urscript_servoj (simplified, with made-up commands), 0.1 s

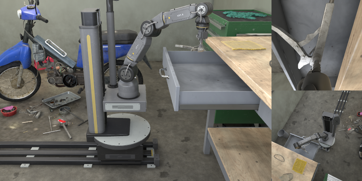R joints 13 22 -28 54 10 106 41, 469 -241 918, 0 -1 -100, 98 21 -1, 0. Torso joints 100. Base. Camera 139 -1622 1282, -2 91 -41, 100 1 -1
servoj([0.2299, 0.3846, -0.4935, 0.9364, 0.1787, 1.8574, 0.7200])
rq_move(255)
set_torso([0.100])
set_base([0.000, 0.000, 0.0000])

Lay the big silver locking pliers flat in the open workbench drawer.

servoj([0.2215, 0.3734, -0.4933, 0.9717, 0.1736, 1.8364, 0.7211])
set_base([0.000, 0.000, 0.0006])
